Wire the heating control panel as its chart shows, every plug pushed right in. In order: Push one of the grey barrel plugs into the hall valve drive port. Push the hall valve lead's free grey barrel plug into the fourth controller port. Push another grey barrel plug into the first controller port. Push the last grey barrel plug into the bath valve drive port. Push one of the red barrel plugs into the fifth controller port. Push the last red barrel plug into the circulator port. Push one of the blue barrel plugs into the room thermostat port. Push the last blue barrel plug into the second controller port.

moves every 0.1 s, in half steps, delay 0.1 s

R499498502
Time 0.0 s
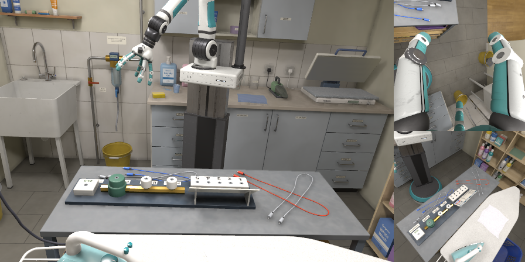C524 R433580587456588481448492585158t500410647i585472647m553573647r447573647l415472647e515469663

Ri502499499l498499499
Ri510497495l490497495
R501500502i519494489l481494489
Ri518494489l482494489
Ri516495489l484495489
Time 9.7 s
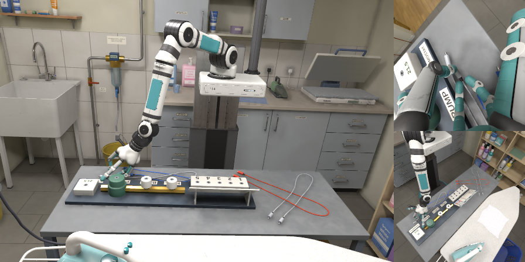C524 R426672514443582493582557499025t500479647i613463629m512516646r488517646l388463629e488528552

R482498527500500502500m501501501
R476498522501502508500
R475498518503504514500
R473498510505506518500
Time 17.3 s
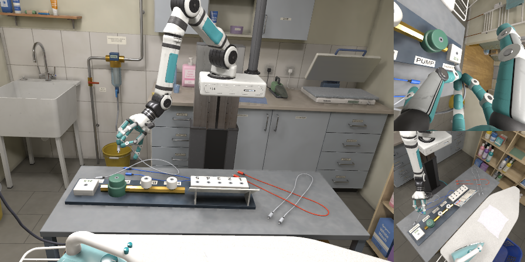C524 R438634508445557439417469547003t500493644i598468640m508507646r491507646l402468640e494500568

R541494491521460522500
R541494493519458521500
R543494493517458521500
R543496493516458523500i500500501
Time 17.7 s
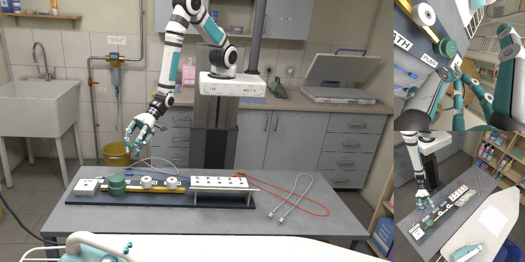C524 R447633505455559433414451514003t500493644i598468640m508507646r491507646l402468640e496498569

R543496491516458523500
R545498491514458523500
R547498493514458525500
R546500495512458525500
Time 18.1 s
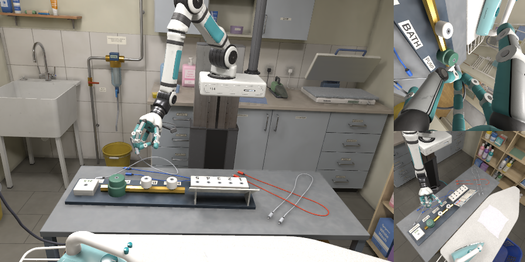C524 R457633503467560427426436481003t500493644i598468641m508507646r491507646l402468640e497497569

R547500493512458525500
R547502493512458525500
R549504491510458525500
R551506490508456525500
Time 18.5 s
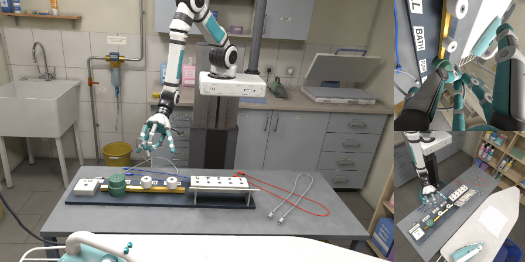C524 R468633501479562425450427454003t500493644i598468641m508507646r491507646l402468640e499496568

R551510488508456525500
R551512484508456525500
R554520476506458523500
R555528464505462520500
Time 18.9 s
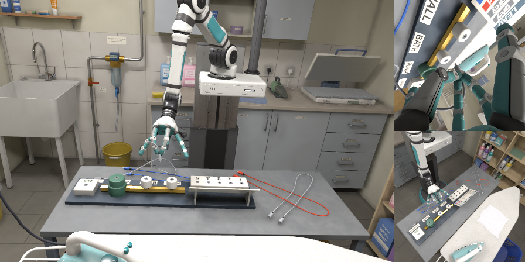C524 R480636497492564424483424438003t500493644i598468641m508507646r491507646l402468640e501498564

R549532459503470516500
R539530463501480510500
R522520475502490504500
R509506491
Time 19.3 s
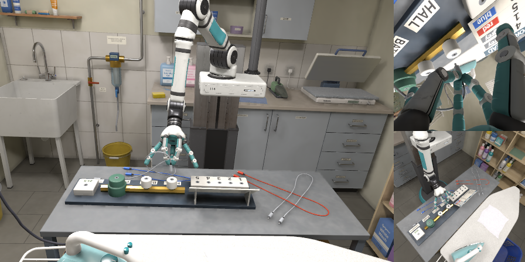C524 R490643488500565424504424435003t500493644i598468641m508507646r491507646l402468640e503504557

hold
hold
hold
hold
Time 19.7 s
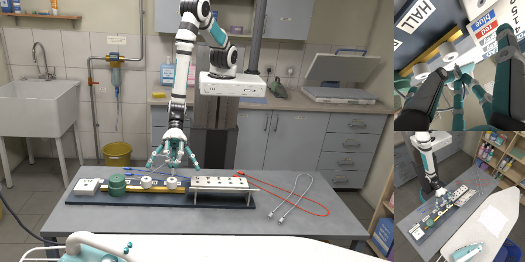C524 R490644488501566425504425434003t500493644i598468641m508507646r491507646l402468640e503504557

R498508502504500502500
R498514502508500505500
R500512502506500504500
R500506502
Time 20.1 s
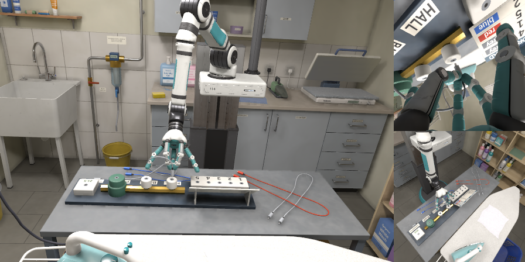C524 R490646488499569427506427432003t500493644i598468641m508507646r491507646l402468640e504505556

R500502502
hold
hold
R500500502
R502502502
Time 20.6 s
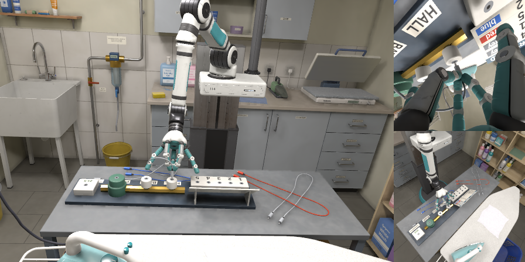C524 R490647488499569427506427431003t500493644i598468641m508507646r491507646l402468640e504505556

R502504502
R500504502
R500506504500500498500
R500506504500500494500
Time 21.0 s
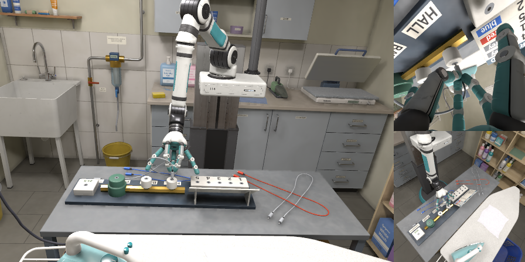C524 R490648488499569427506427431003t500493644i598468641m508507646r491507646l402468640e503506555

R500508506500500494500
R500510506500500494500
hold
hold
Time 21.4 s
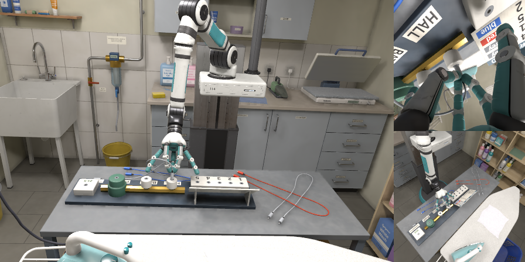C524 R489649488502568427503427432004t500493644i598468641m508508646r491508646l402468640e501508555

hold
R502504502
R502506500
R502508500
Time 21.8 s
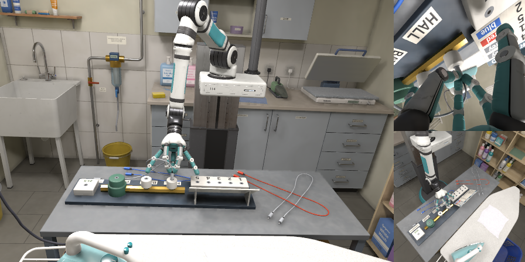C524 R490650488502568427502427432004t500493644i598468641m508508646r491508646l402468640e501508555

R502510504
R502514506
R502516506
hold
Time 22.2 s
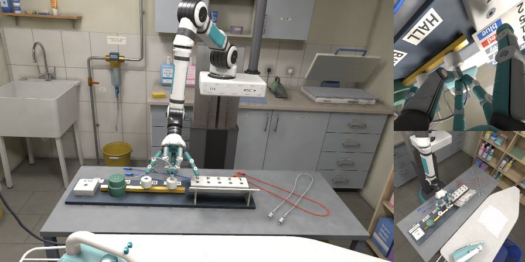C524 R489651489502568426503426432008t500493644i598468641m509512647r491512647l402468640e501509554

hold
R502510502m495493497
R502506500
hold
hold
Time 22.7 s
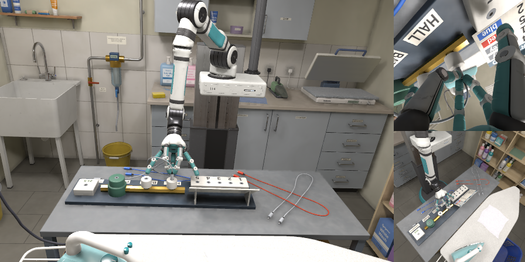C524 R490651488502568427503427432007t500493644i598468641m508511648r491511647l402468640e501509554

hold
R502504500t500499500i502500499m497496497r504496497l498500499
R502500500t500490502i507498495m502502499r499502499l493498496
R502498500t500481502i511496492m507510499r494510499l487496491
R502494500t500480502i511496491m509513500r492513500l487496490
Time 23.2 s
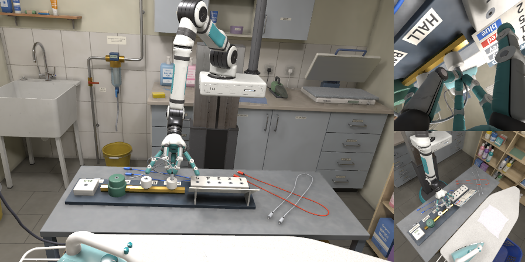C524 R490651488502568427502427432011t500488645i601467638m509511646r490511646l398467638e501509554

R502490502i509497492m508512500r492513500
R501490508m504506500r495507500
R499488512r498504500
R499482514r499502501
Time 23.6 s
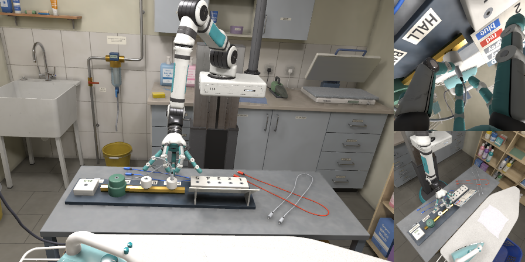C524 R490649489502569427502427431041t500471647i609465633m517523646r483523646l388464630e502507556

R499476520r499502501
R498472522
R499480516
hold
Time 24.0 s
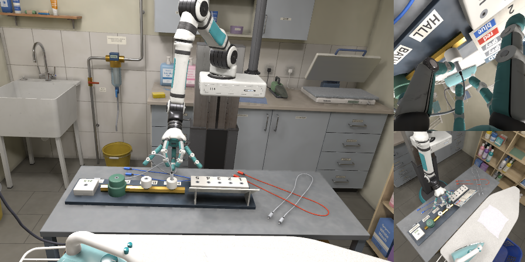C524 R490644493502569427502427431042t500471647i609465633m517523646r483524646l387464629e502502559

Rr500501501
R502498502
hold
hold
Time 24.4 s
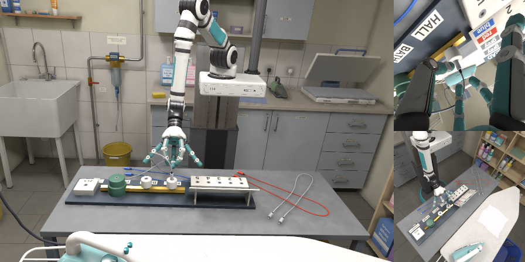C524 R490644493502569428502427431042t500471647i609465633m517523646r482524647l387464629e502502559

hold
hold
hold
hold
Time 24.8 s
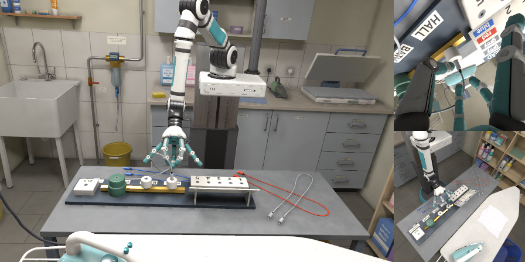C524 R490644493502569427502427431042t500471647i609465633m517523646r482524647l387464629e502502559

Rr501500500
hold
hold
Rr500500499
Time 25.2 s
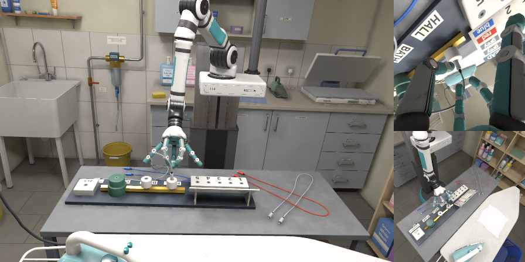C524 R490644493502569427502427431041t500471647i609465633m517523646r483524647l387464629e502502559

hold
R499494508500502500500
R497486520500504498500
R487472539502506500500
R472458558502510502500
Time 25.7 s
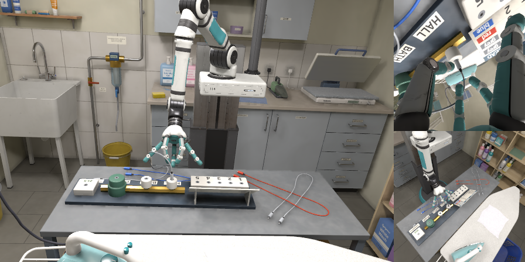C524 R489642496501569428501428431041t500471647i609465633m517523646r483524646l387464629e502499563

R455456563504506506500t500503500m498498500r501498500
R442464554511494517500t500505500m497497500r502497500
R435474537514486523500t500505500
R440484526516482525500t500505500m498496500r502497500
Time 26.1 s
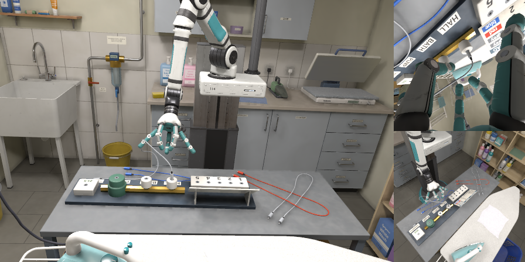C524 R478634508495573432507432427036t500475647i609465633m515521646r484522646l387464629e501491574

R447490518516480525500m498496500r502497500
R453494513516478525500r502497500
R455498509518478523500m499500500r500500501
R459500507518478523500t500505498i503499497m498498499r502498499l502500502
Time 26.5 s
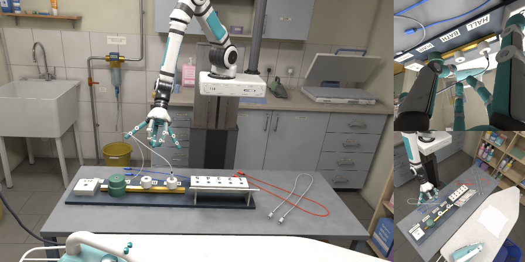C524 R467633512491579440531445423028t500478647i609465633m513518646r486519646l387464629e500489577

R462500505516478523500t500501500i504499496m499499500r500499500l500500499
R464502505517478521500t500501500r501499500
R466504506519478521500t500503499i503499498m498497499r502497499l501500501
R466504504518478523500t500498500i504499496m500500501r501499500l498499498
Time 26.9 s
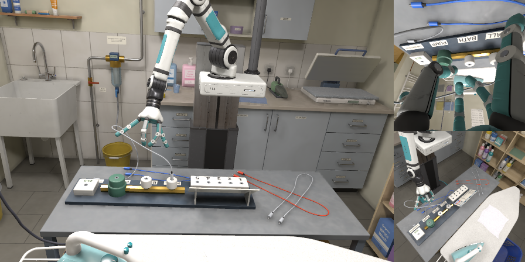C524 R458634513487585449552462424025t500480646i609465633m512517646r487518646l390464632e499490577

R468506502516478523500
R470508502517478521500t500497501i503499497m501501501l497499497
R470508502519478521500l497499497
R470510502519478521500
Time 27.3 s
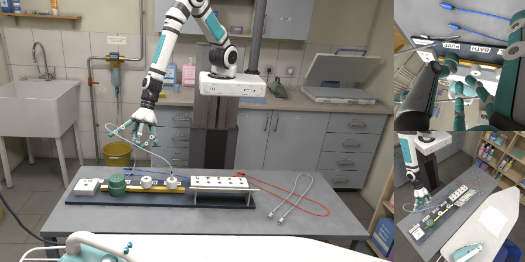C524 R450636513481589458570482431026t500479646i613464629m512517647r488517646l390464632e498492575

R470510500519478521500l497499497
R472512500519480521500
R472514500519480521500
R472514500519478521500
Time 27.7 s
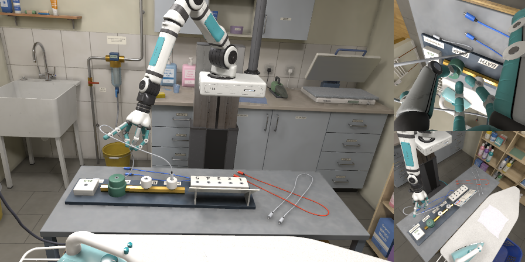C524 R444639513473590467582504442026t500479646i613463629m512517647r488517646l389464631e497495571

R472516500521478522500
R472518498521478522500
R472520498519478519500
R472520498519478519500
